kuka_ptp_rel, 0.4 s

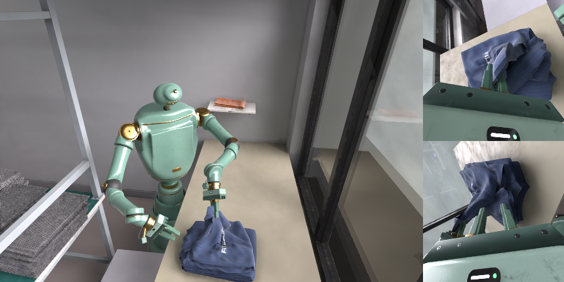R joints 43 34 -25 74 104 -75 -121, 616 -226 951, 43 68 -59, -34 -48 -81, 32. L joints 80 11 -81 73 62 -64 -165, 653 -30 1007, 63 -32 -71, -77 -40 -50, 6. Torso joints 362. Base. Camera 1395 -517 1877, -75 47 -47, 53 85 1

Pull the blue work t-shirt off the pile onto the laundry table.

R: PTP_REL {A1 -0.89, A2 -4.32, A3 3.17, A4 -9.72, A5 7.34, A6 -2.29, A7 -15.99}
R: GRIP(28.9)
L: GRIP(4.7)
